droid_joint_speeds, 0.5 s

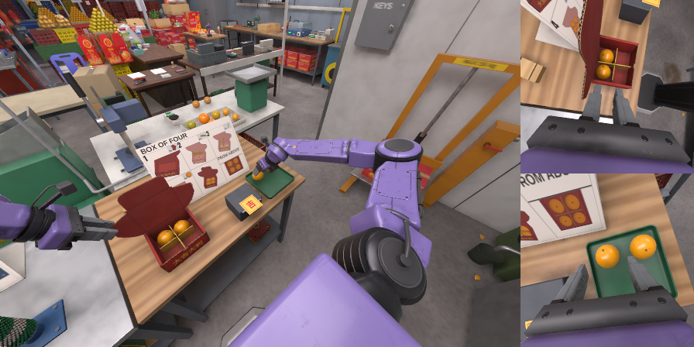R joints 105 77 58 102 59 53 19, 567 -418 901, 50 1 -87, 1 -100 0, 72. L joints 107 51 74 97 99 77 -66, 537 141 1033, 4 -48 -88, -99 -11 1, 24. Torso joints 762. Base. Head -38 46. Camera 114 -51 1479, 54 -43 -72, -62 -79 0

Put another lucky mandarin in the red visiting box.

[-0.26, -0.19, 0.08, -0.24, 0.06, -0.21, 0.08, 0.23, 0.00, -0.01, 0.00, -0.01, 0.00, 0.00, 0.00, 0.74, 0.000, 0.000, 0.000, 0.000, 0.00, 0.00]
